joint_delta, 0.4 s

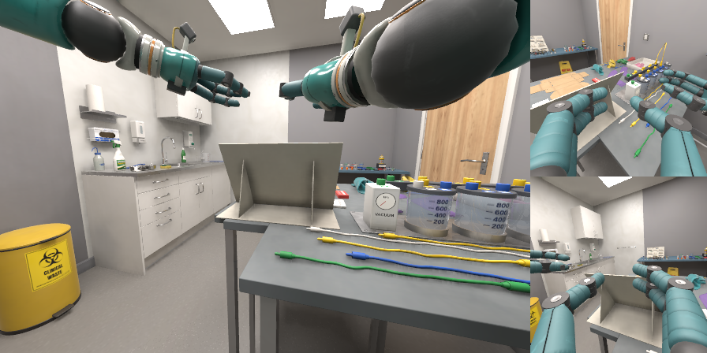R joints 115 45 -104 118 -11 -74 -144, 572 33 343, 91 39 16, 40 -92 -4, 39, tips 0 -28 145, 12 27 147, -12 27 147. L joints 112 88 -98 107 -16 9 -148, 589 181 362, 68 -69 -23, -72 -70 -2, 31, tips 0 25 146, 12 -24 147, -12 -24 147. Torso joints 477. Base. Camera 198 22 240, 96 24 -14, 24 -97 0

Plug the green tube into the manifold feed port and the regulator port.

R460539466538481488503501t500500500i500501500m500500500 L493411495349498744510500t500500500i500500500m500499500 B500500500
